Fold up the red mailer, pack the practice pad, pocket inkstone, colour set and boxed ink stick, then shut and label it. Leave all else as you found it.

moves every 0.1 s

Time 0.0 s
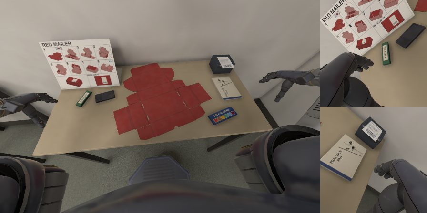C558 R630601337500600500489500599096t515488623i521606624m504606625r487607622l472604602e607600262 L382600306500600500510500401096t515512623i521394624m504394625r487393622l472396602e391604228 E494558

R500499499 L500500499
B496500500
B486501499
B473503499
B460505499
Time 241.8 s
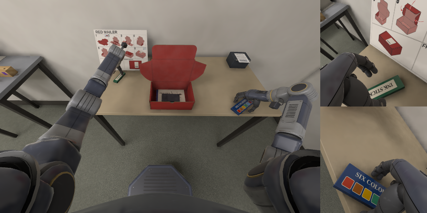C555 R621633346500600501443500582075t514502624i524592625m506592625r490540566l478539560e602605264 L425624410510597523592499462052t515486624i524419625m507419625r490460566l478461559e428582310 E500555

L501509499500500501500t500497500i500502500m500502500r500499500l501500500
Rm500500501 L500511499t500503500i500499500m500500501r500500501
L500515499m500498501l500500501
L500518499i500498500
L500512498
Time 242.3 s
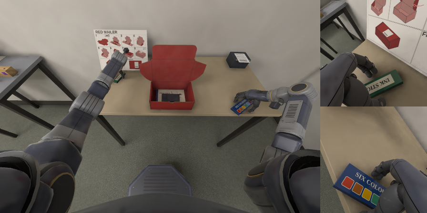C555 R621632346500600501443499582075t514502624i524592625m506592625r490540566l478539560e602605264 L425632410509597522592500462051t515486624i524420625m506420625r490460566l479461559e430584310 E500555

Rm501500501 L499503499
hold
hold
R499500499t501506500i500495500m500496500 Lt500495500i500504500m500504500
Rt501514500i500488500m500488500 Lt500487500i500512500m500512500
R499499499t500514501i500488500 Li500512500
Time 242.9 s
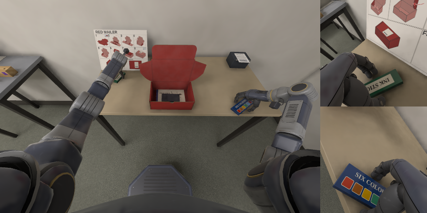C555 R621632346500600501443499582066t515507624i524587625m507589625r490540566l478539560e602605264 L425632410509597522592501462043t515482624i524424625m506424625r490460566l479461559e430584310 E500555

Rt500512500i500488500m500488500 Lt500489500i500512500m500512500
Rt500504500i500498500m500492500 Lt500491500i500510500m500510500
Rm500500499l501501499 Lt500498499i500500499m500500499r500500499
R500500499t501508499i499497500m499499499r500500498l501501498 Lt501493498i499501499m500501499r500500497l500500498
Rt501511499i499495500m499498499r500500497l501500497 Lt501489496i499502498m499502497
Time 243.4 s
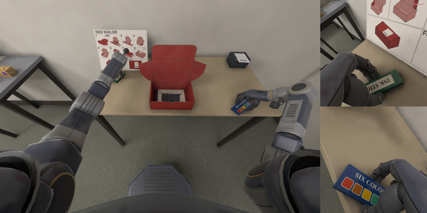C555 R621632346500600500443500582052t515514624i524581625m507581625r490540566l479539559e602605264 L425632410509597522592500462029t515476624i524432625m507431625r490460565l479461559e430584310 E500555

Rl501500497 Lt501494498i499502499m499502499r500500497l501500497
Rt500511499i500492499m500494499r500500497 Lt501493499i500505499m500505499r500500497
Rr500500497l500500498 Lr500500497l501499498
R499498500l500500498 L500498498r500500497l500500498
R499490499r500500497l500500498 L500490498
